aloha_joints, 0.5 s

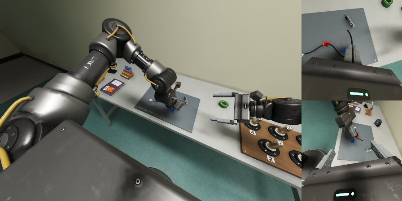R joints 64 44 -54 109 -58 14 -139, 519 -101 215, 7 87 -50, 91 15 38, 110. L joints 103 17 -120 120 -49 -39 -19, 545 69 112, 58 -25 -78, -41 -91 -1, 3. Torso joints 707. Camera 119 35 600, 58 30 -76, 46 -89 0
[1.803, 0.290, -2.095, 2.087, -0.863, -0.678, -0.335, 0.02, 1.115, 0.770, -0.935, 1.902, -1.007, 0.252, -2.424, 1.00, 0.707]

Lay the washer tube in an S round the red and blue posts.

[1.599, 0.391, -2.120, 1.993, -0.494, -0.608, -1.026, 0.00, 1.116, 0.770, -0.934, 1.903, -1.008, 0.252, -2.422, 1.00, 0.706]
